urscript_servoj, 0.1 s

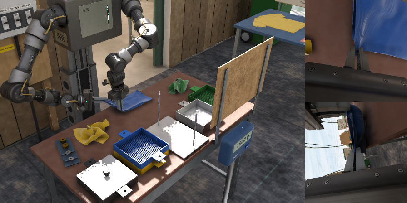R joints 14 47 -102 111 38 10 105, 258 -85 50, 50 85 -15, 0 -17 -98, 3. L joints 76 -18 -111 80 -76 -8 9, 377 -75 53, -3 9 -100, 0 100 9, 8. Torso joints 827. Base. Camera 1512 -998 1049, -58 60 -55, 72 70 1
servoj([0.2375, 0.8175, -1.7870, 1.9420, 0.6683, 0.1713, 1.8308]) # right
rq_move(249) # right
servoj([1.3246, -0.3068, -1.9369, 1.3876, -1.3309, -0.1377, 0.1554]) # left
rq_move(237) # left
set_torso([0.827])
set_base([0.000, 0.000, 0.0000])

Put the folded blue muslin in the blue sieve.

servoj([0.2643, 0.8277, -1.7937, 1.9618, 0.6353, 0.1492, 1.8259]) # right
rq_move(255) # right
servoj([1.3297, -0.2955, -1.9257, 1.3936, -1.3378, -0.1268, 0.1652]) # left
rq_move(242) # left
set_base([0.000, 0.000, 0.0003])
